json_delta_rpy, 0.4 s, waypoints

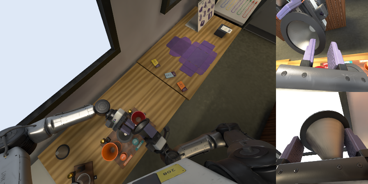R 221 -54 415, 90 40 18, 5 30 -95, 90. L 248 9 396, -80 -57 -21, -41 77 -49, 29. Base. Head -20 69. Camera 212 -19 963, 34 -12 -93, -34 -94 0

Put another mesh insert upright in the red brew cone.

{"right": {"position": {"x": 0.5, "y": -0.6, "z": -0.1}, "grip": 0.92}, "left": {"position": {"x": -12.3, "y": -8.9, "z": -3.0}, "rotation": {"roll": 0.4, "pitch": -0.2, "yaw": -0.6}}, "base": {"forward": 0.0, "left": 0.1, "turn_left": 0.0}, "head": {"pan": 0.1, "tilt": 0.0}}
